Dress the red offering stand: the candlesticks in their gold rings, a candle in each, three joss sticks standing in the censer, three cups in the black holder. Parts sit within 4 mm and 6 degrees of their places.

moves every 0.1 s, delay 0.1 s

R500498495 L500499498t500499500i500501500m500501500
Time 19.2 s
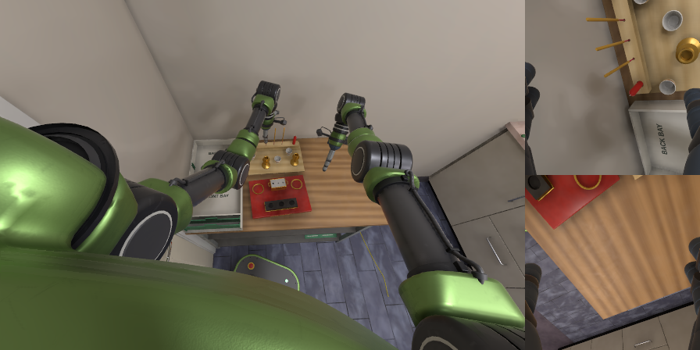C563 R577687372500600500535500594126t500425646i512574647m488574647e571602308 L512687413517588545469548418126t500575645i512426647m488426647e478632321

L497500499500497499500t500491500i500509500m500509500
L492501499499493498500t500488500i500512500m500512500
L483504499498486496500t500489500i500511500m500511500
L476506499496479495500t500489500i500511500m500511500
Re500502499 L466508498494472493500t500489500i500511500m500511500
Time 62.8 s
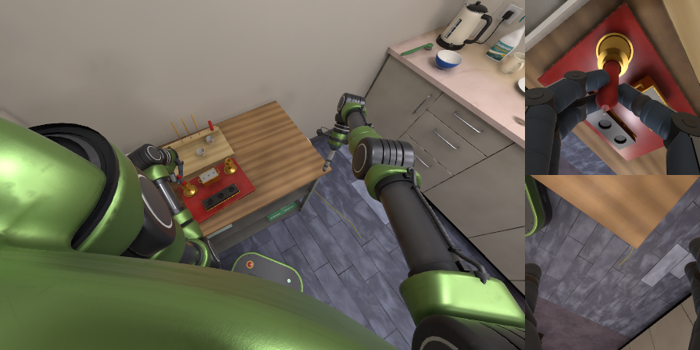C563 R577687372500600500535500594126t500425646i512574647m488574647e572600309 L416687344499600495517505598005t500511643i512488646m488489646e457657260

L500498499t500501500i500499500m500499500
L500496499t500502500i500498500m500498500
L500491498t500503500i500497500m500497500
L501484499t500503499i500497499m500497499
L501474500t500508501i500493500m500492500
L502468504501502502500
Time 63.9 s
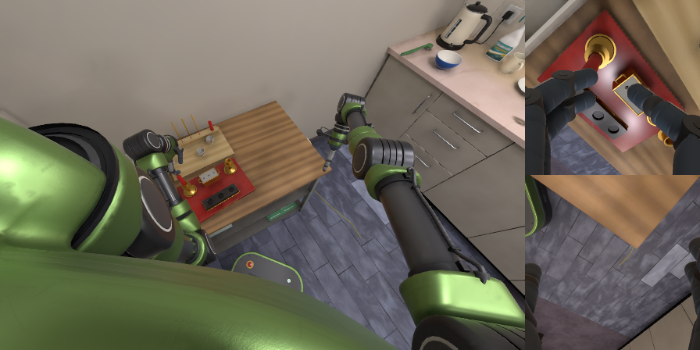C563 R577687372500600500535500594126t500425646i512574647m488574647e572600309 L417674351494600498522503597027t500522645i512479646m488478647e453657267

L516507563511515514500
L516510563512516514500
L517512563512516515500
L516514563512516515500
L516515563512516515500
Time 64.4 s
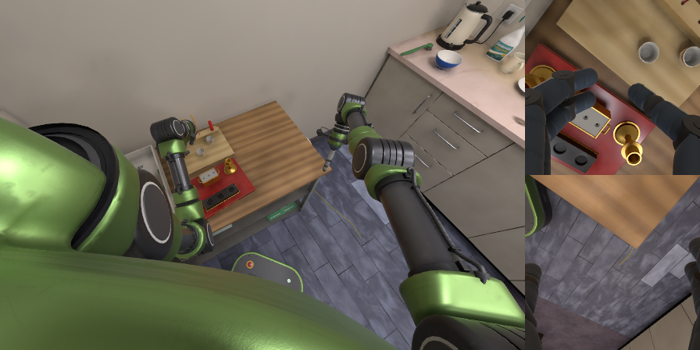C563 R577687372500600500535500594126t500425646i512574647m488574647e572600309 L423676376476596515542497591027t500523646i512479646m488478647e452656275

L515516562512516515500
L515517561512516515500
L514519560512515515500
L514520560512515515500
L512522560512515515500
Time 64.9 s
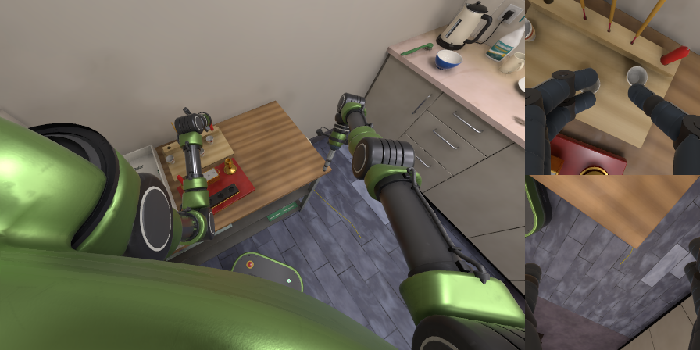C563 R577687372500600500535500594126t500425646i512574647m488574647e572600309 L429683404461584538564495577027t500523646i512479646m488478647e452654286

L510523559512516514500
L507522554511514513500
L504520547509512511500
L501515535507509509500
L499511524505506506500
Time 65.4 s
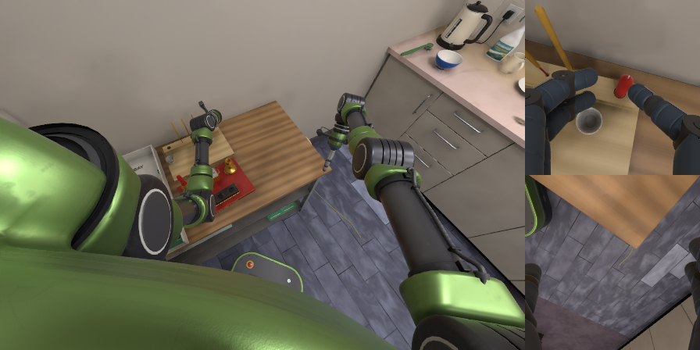C563 R577687372500600500535500594126t500425646i512574647m488574647e572600309 L433692428456569557578498562027t500523646i512479646m488478647e452649299

L499506512
L499502505
hold
hold
hold
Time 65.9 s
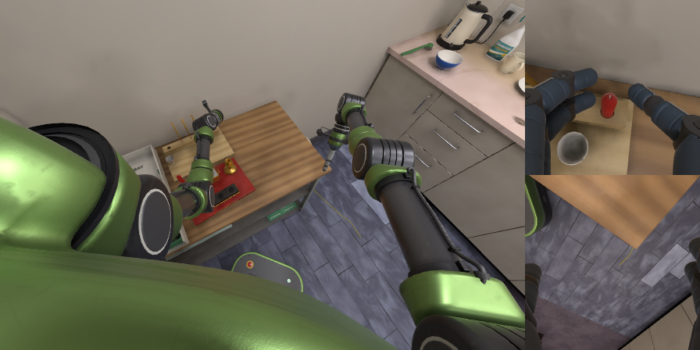C563 R577687372500600500535500594126t500425646i512574647m488574647e572600309 L433695435456564563582500558027t500523646i512479646m488478647e452647304

hold
hold
hold
L501498498
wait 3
L501502499t500498500i500502500m500503500
L501507499t500496499
L501515499t500498500
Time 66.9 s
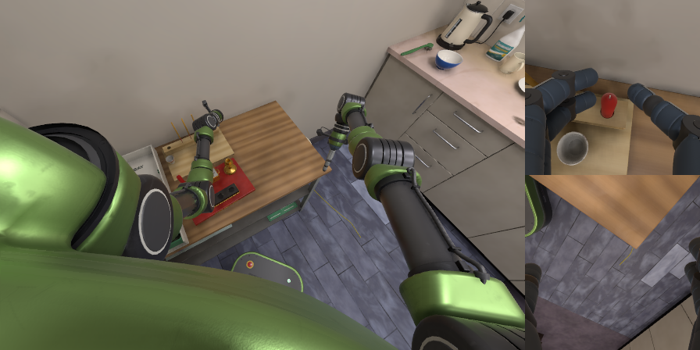C563 R577687372500600500535500594126t500425646i512574647m488574647e572600309 L433695435456564563582500558026t500522645i512479646m488479647e451647304

L501520498t500496499i500503499m500503499
L500523498t500501500i500500501m500501500
Re500503499 L500521498m500499500
L500516498i500499501m500499501
L501510498
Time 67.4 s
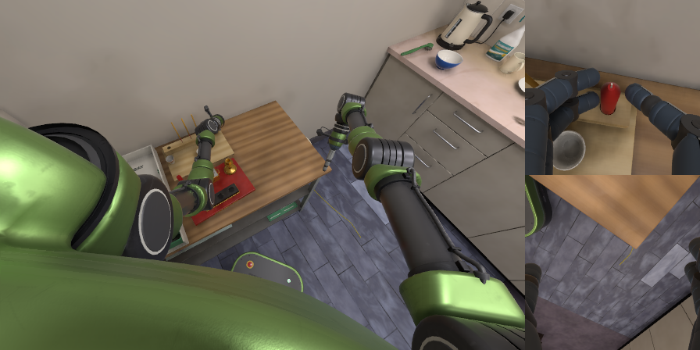C563 R577687372500600500535500594126t500425646i512574647m488574647e572600309 L433703435456564563582500558022t500520645i512480647m488481646e451646306

hold
L501501499
hold
hold
hold
Lt500496501i500506500m500506500
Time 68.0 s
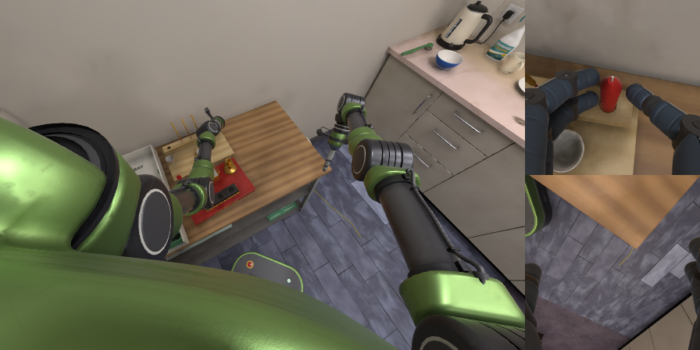C563 R577687372500600500535500594126t500425646i512574647m488574647e571600308 L433706435456564563582500558024t500521645i512480647m488480647e451645307

hold
Lt500495500i500506499m500506499
Lt500494500i500506500m500506500
Lt500499500i500506500m500501500
Lt500498499i500501499m500502499
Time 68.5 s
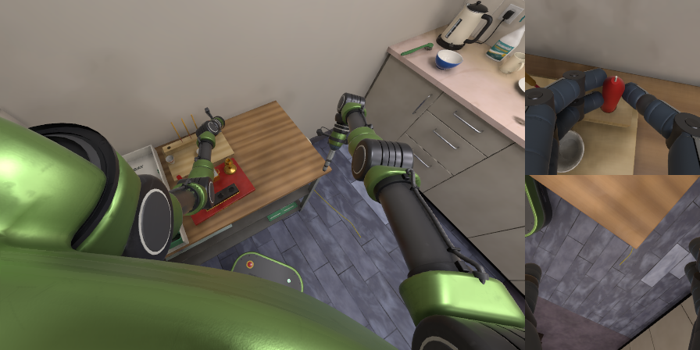C563 R577687372500600500535500594126t500425646i512574647m488574647e571600308 L433706435456564563582500558013t500516646i512487647m488486648e451645307

Lt500487494i500508495m500510495
Lt500477488i500516492m500518492
Lt500471484i500522490m500523489
Lt500473485i500521490m500523489
L500497499t500474486
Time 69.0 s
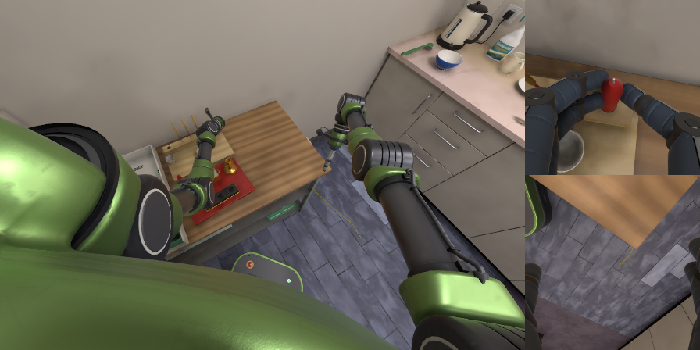C563 R577687372500600500535500594126t500425646i512574647m488574647e572600308 L433706435456564562582500558009t500514644i512489646m488486646e451645307

L500496499m500524489
L501493499
L501488499
L501482498
L501476498
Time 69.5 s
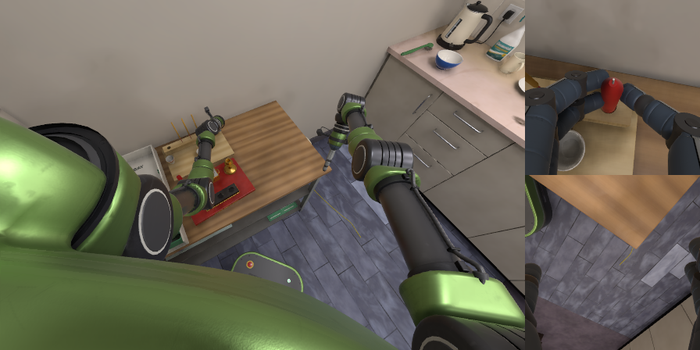C563 R577687372500600500535500594126t500425646i512574647m488574647e572600308 L433704435456564562582500558009t500513644i512489646m488486646e451646306

L504474492
L508477483
L515481469
L521482456
L526481447
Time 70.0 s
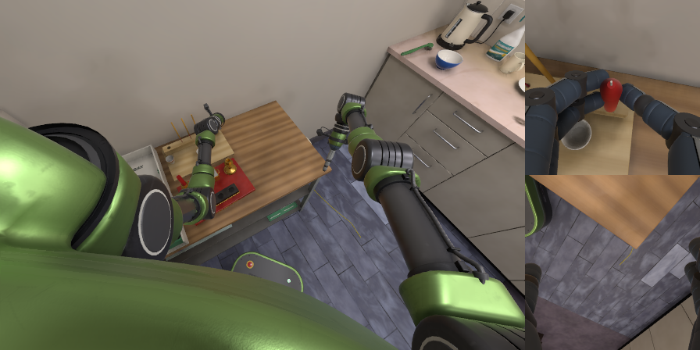C563 R577687372500600500535500594126t500425646i512574647m488574647e572601308 L436695429456564563582500558009t500513644i512489646m488486646e452649300

L527479441
L528478440
L527477439
L527476440t500476487i500521489m500524488
L526475440
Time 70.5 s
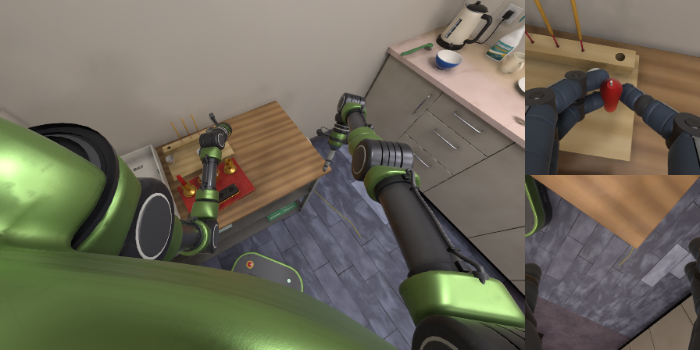C563 R577687372500600500535500594126t500425646i512574647m488574647e571601308 L446687406456564563582500558009t500513644i512489646m488486646e456656277

L527476440
L528478439
L527483442
L524490448
L520496458
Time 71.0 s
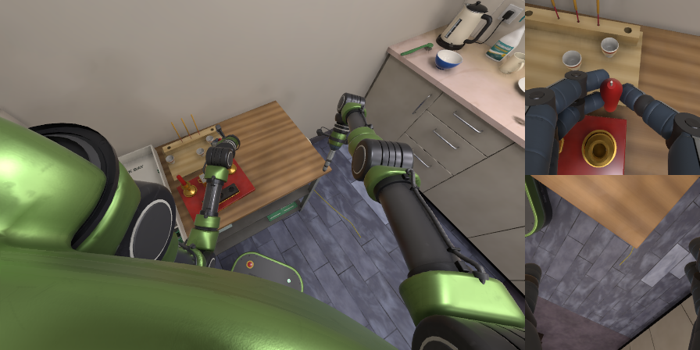C563 R577687372500600500535500594126t500425646i512574647m488574647e571600309 L458679383456564563582500558008t500513644i512489646m488486646e455657255

L515500470
L510501481
hold
hold
hold
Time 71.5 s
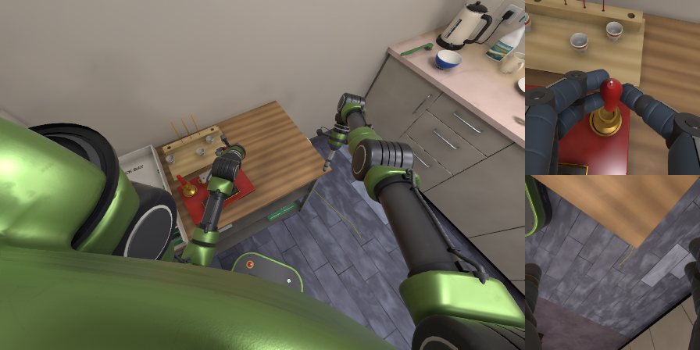C563 R577687372500600500535500594126t500425646i512574647m488574647e571600309 L463679373456564563582500558008t500513644i512489646m488486646e451655245

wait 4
L500500499
hold
hold
hold
L500500500495500499500t500476488m500525487
L500501501491500498500
L500504501
L500508500495500499500
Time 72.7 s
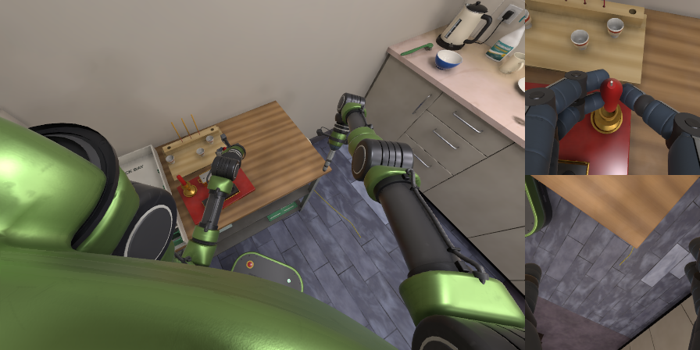C563 R577687372500600500535500594126t500425646i512574647m488574647e571601309 L463679373456566561582501558008t500513644i512489646m488487646e452656247

L500513500
L500516499
L500518499
L500517499
L499515499
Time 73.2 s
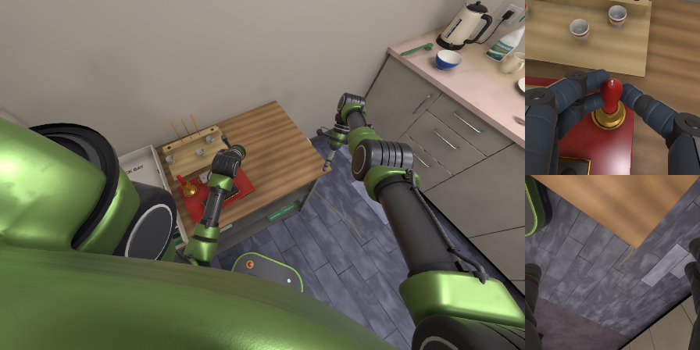C563 R577687372500600500535500594126t500425646i512574647m488574647e571601309 L463684374457570557582503558008t500513644i512489646m488487646e452656248

L499512500
L498510501
L498510500
hold
L499508500
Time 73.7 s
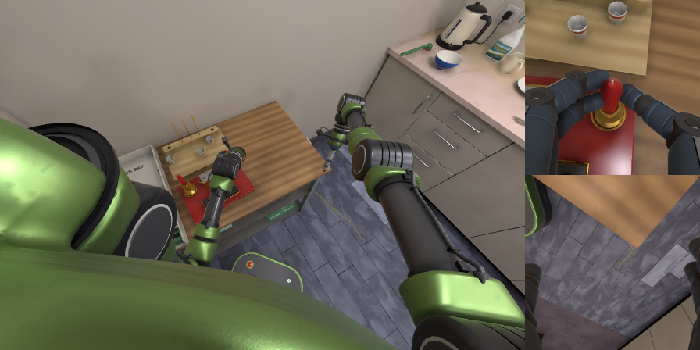C563 R577687373500600500535500594126t500425646i512574647m488574647e571601309 L462687375457569558582503558008t500513644i512489646m488487646e452656249

L500505499t500474486i500520490m500522490
L500501498
hold
L500501498
hold
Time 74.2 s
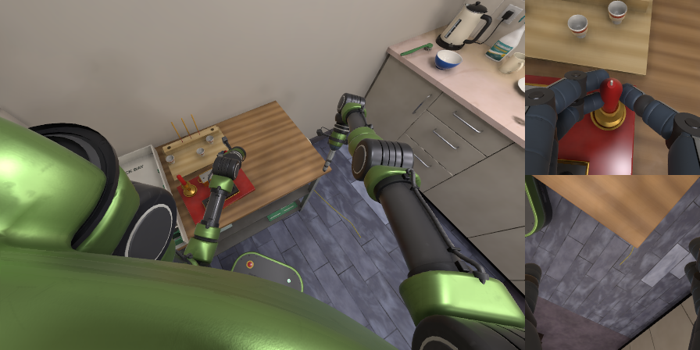C563 R577687372500600500535500594126t500425646i512574647m488574647e571600309 L463687374457570557582504558008t500513644i512489646m488486646e452656248

hold
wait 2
L499504499
L498508500
L498510501
L498512501
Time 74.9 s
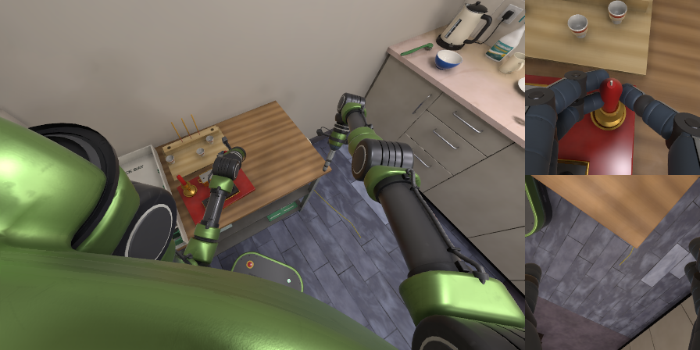C563 R577687372500600500535500594126t500425646i512574647m488574647e571601309 L462687374457570557582503558008t500513644i512489646m488486646e452656248

L498513501
L497513501
L498510500
L499506498
L500503497
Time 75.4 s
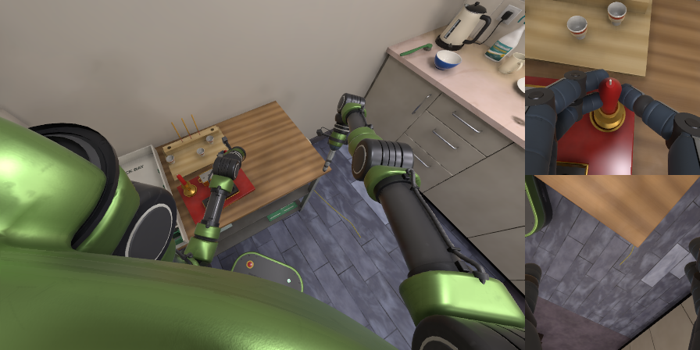C562 R577687373500600500535500594126t500425646i512574647m488574647e571601310 L462687376456569558582503558008t500512643i512488646m488485646e452656250

L500501497
L500500497
hold
hold
hold
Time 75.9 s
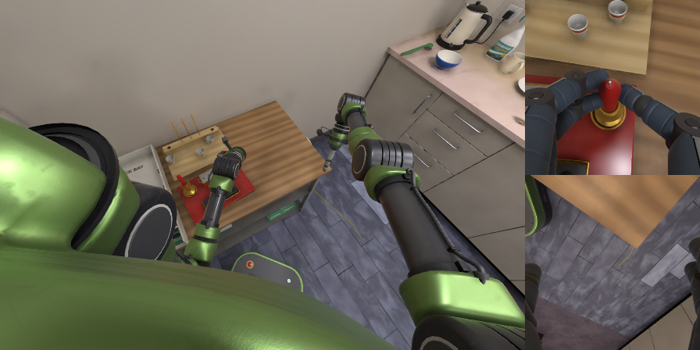C563 R577687372500600500535500594126t500425646i512574647m488574647e571600309 L463687374457570557582504558008t500512643i512488646m488485646e452656248

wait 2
Lt500487495i500511496m500513496
L499500499t500501500i500501500m500501500
L499498499t500501500i500499500m500499500
L499496499t500502500i500498500m500497500
L500491499t500503500i500497500m500496500
L500486499i500497500
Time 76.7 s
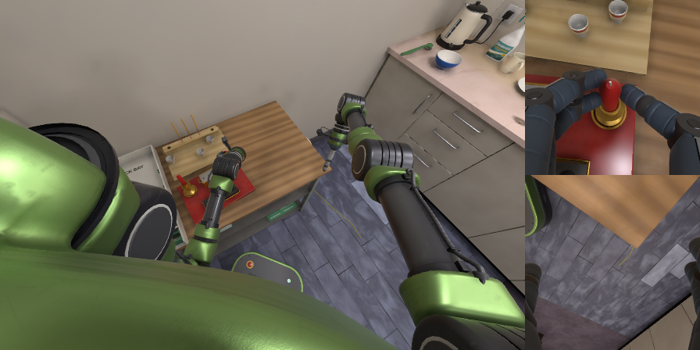C563 R577687372500600500535500594126t500425646i512574647m488574647e571601309 L462687374457570557582504558013t500515644i512486647m488483647e452656248

L500478499i500497499
L498475501501501501500t500502501i500496500
L490477509503502503500t500503501i500496500m500499500
L481483517506503505500t500504501m500499500
L471489529510503506500t500503501i500498500m500499500
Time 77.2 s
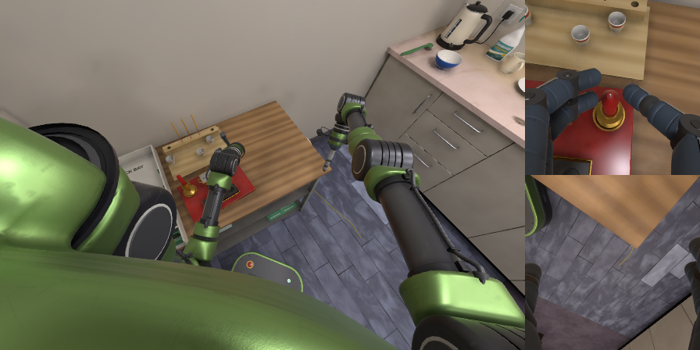C563 R577687372500600500535500594126t500425646i512574647m488574647e571601309 L462679374457569558582504557021t500518644i512481646m488480647e453656249

L464493537514504507500t500502501
L460496543517504508500
L458497545520504509500
L458497545521503510500
L458496545522502510500
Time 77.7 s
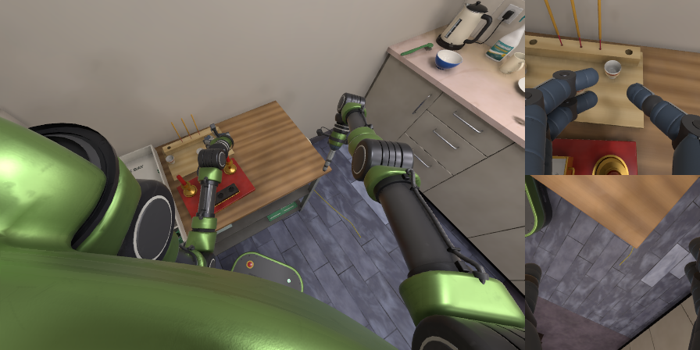C563 R577687372500600500535500594126t500425646i512574647m488574647e571601309 L450676388455555570585502553025t500522645i512479646m488479647e455657254

L458496545521500510500
L458496545520498511500
L459496544519498511500
L460495543517498510500
L462495540515497510500
